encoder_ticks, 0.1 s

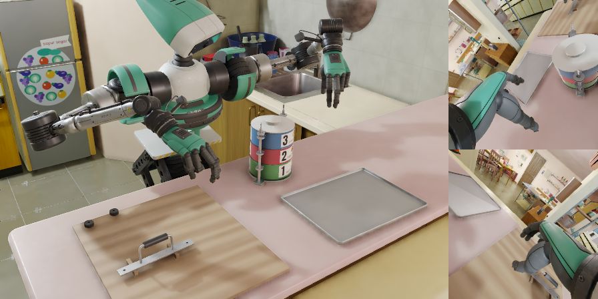R joints 84 72 -58 121 72 -60 32, 527 -194 151, 23 15 -96, 90 34 27, 58, tips 15 10 124, 24 84 125, 6 84 125, -10 40 66, -21 39 60. L joints 143 85 -101 114 107 -82 3, 427 313 228, 0 1 -100, -87 50 1, 96, tips 15 12 123, 23 -102 125, 6 -106 125, -10 -40 66, -21 -39 59. Torso joints 226. Base. Camera 1362 -645 701, -76 47 -45, 53 85 -1
3001,2864,1384,3430,2871,1370,2412,58,15,10,124,24,84,125,6,84,125,-10,40,66,-21,39,60,3680,3017,897,3346,3260,1111,2082,96,15,12,123,23,-102,125,6,-106,125,-10,-40,66,-21,-39,59,226,0,0,2048

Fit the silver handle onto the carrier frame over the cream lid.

2956,2925,1387,3400,2853,1447,2400,59,15,10,124,24,84,126,6,84,125,-10,40,66,-22,39,59,3680,3017,898,3346,3260,1111,2082,96,15,12,123,24,-105,124,6,-106,125,-10,-40,66,-21,-39,59,226,0,0,2048
